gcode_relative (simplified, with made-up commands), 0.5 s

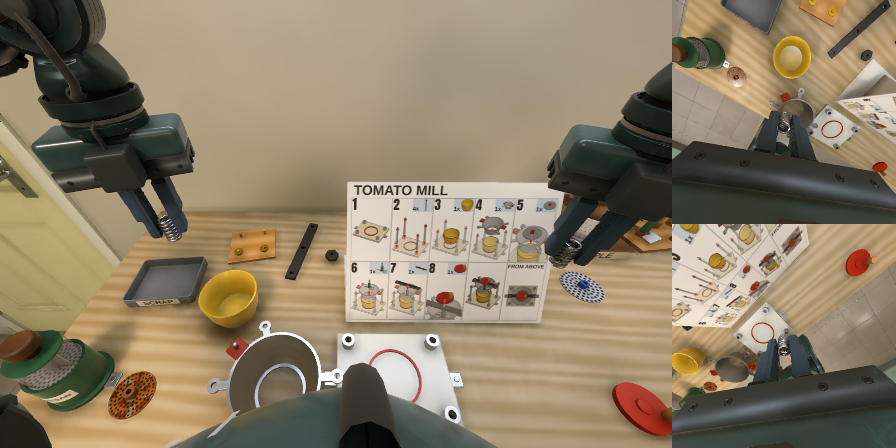R 333 -232 334, 0 0 -100, -42 -91 0, 17. L 335 235 331, -1 0 -100, 42 -91 0, 17. Base. Head 5 42. Camera 113 8 547, 74 6 -67, 9 -100 0

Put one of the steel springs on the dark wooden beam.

T1 G91 G1 X0.0 Y0.0 Z0.0 A0.0 B0.0 C0.0 S13.3
T2 G91 G1 X0.0 Y0.0 Z0.0 A0.0 B0.0 C0.0 S13.8
M100 (base) -66.3 -66.9 -10.1
